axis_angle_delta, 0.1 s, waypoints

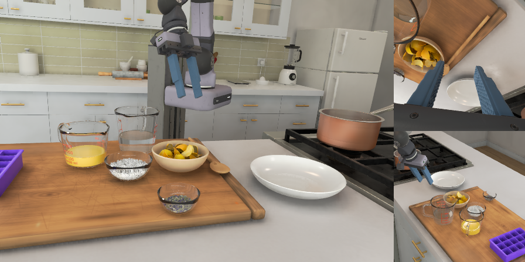R 227 -374 178, 42 -21 -88, 31 95 -8, 53. Camera 630 -1089 303, -44 85 -27, 88 48 6

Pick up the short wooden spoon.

position: 1.4 -0.4 -3.0; rotation: -0.27 -0.72 -0.64 9.3; gripper: 3.6
